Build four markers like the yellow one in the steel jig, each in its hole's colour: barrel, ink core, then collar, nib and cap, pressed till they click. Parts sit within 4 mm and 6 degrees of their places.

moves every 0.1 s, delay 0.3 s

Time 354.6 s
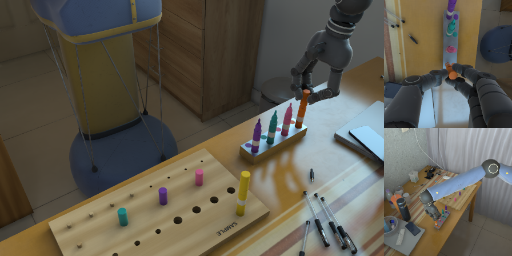C540 R577639450484599502444490582000t500490674i515518678m485504674e484528481

R499510501i500478490m500509504
R500511502t500510496i500477490m500508505
Rt500512494i500482494m500497499
hold
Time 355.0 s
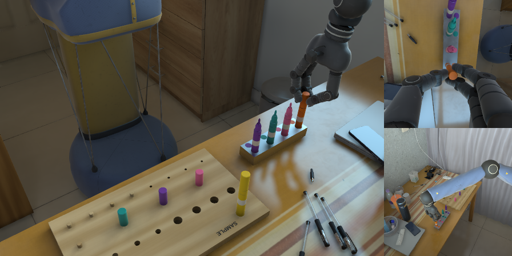C540 R577640450485599502444490582000t500490674i515518678m485504674e484529480

hold
R499505502
R499502502t500509496i500485495
R499500502t500503499i500495499m500499500
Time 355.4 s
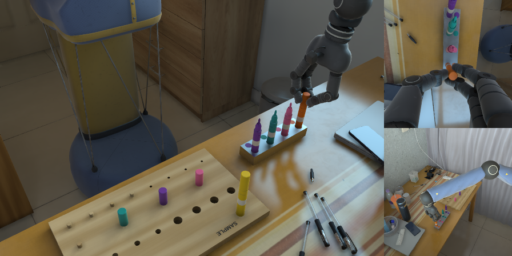C540 R577641450484599502444490582000t500491673i515518678m485502673e485530481

R498499502t500499500i500501500m500501500
R498499502500500500500t500498500i500502500m500502500
R499499501t500497500i500502500m500504500
Rt500496500i500503499m500505500
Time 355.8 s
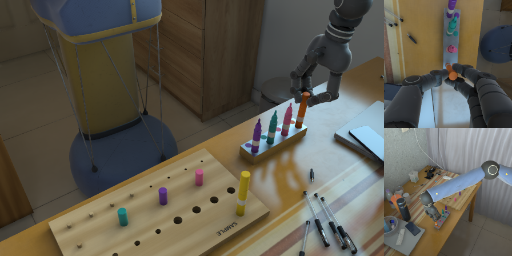C540 R577641450484599502444490582000t500491673i515519679m485503673e485530481

Rt500489502i500507499m500519504
Rt500488502i500507498m500524505
Rt500490502i500505498m500526505
Rt500494501m500522504
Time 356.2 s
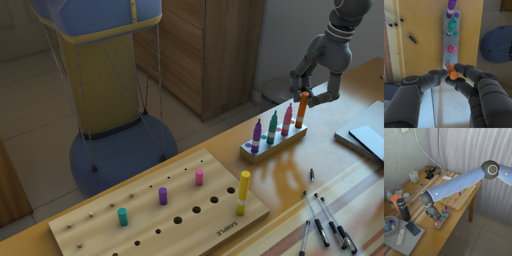C540 R577641450484599502444490582004t500487674i515523679m485505672e485530481

Rt500497501i500498500m500508502
Ri500495501m500496501
Rm500492500
hold
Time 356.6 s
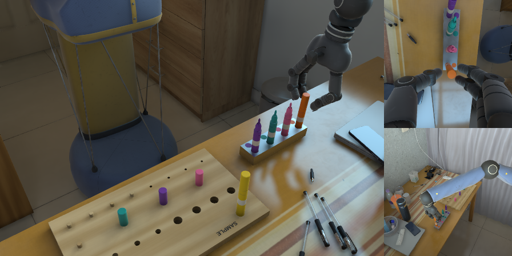C540 R577641450484599502444490582034t500475676i515531677m485531678e484529481

hold
hold
R499495501
R499490501
